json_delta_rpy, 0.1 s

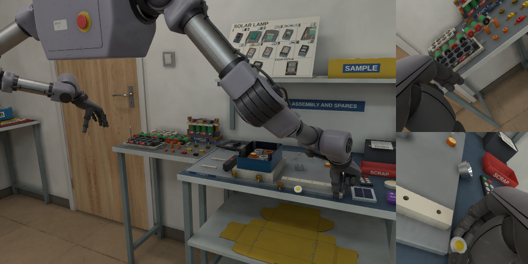R 377 -618 15, 0 0 -100, 97 -25 0, 18, tips 15 31 124, 22 64 125, 5 63 125, -11 40 60, -27 38 55. L 275 360 178, 0 0 -100, -100 0 0, 96, tips 15 12 123, 26 -105 124, 5 -106 125, -16 -106 122, -40 -102 103. Base. Camera -628 -661 451, 85 47 -23, 48 -88 -3

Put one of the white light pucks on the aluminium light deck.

{"right": {"position": {"x": 0.2, "y": 1.3, "z": 12.4}, "grip": 0.03, "thumb": {"thumb_x": 0.5, "thumb_y": -1.1, "thumb_z": 0.6}, "ring": {"ring_x": 0.0, "ring_y": 0.5, "ring_z": -1.6}, "little": {"little_x": 0.0, "little_y": 0.5, "little_z": -1.5}}}
